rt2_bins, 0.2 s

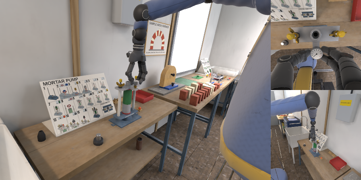R 693 -274 286, -1 -1 -100, -11 -99 1, 29, tips 0 -26 176, 15 25 178, -15 25 178. Base. Camera 149 402 528, 59 -74 -33, -76 -65 9

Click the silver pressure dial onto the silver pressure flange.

0 128 128 124 128 128 128 231 128 128 128 128 128 128 128 128 128 128 128 128
